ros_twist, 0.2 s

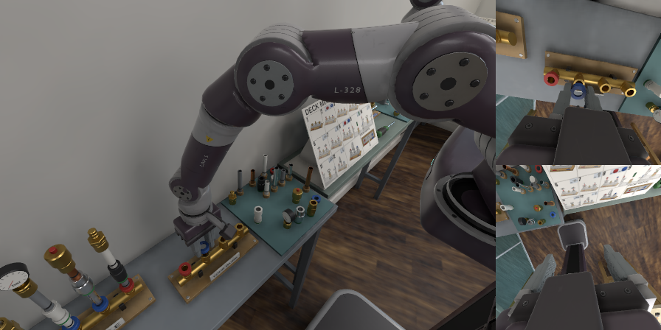R 327 -124 383, 0 0 -100, 0 -100 0, 94. L 453 416 107, 0 0 -100, 0 -100 0, 29. Base. Camera 124 585 677, 54 -53 -65, -69 -72 1

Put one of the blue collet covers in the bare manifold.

right_twist: {linear: {x: 0.000, y: 0.000, z: 0.000}, angular: {x: 0.00, y: 0.00, z: 0.00}}
right_gripper: {position: 0.094}
left_twist: {linear: {x: 0.002, y: -0.006, z: -0.056}, angular: {x: 0.00, y: 0.00, z: 0.00}}
left_gripper: {position: 0.000}
cmd_vel: {linear: {x: 0.000, y: 0.000}, angular: {z: 0.00}}
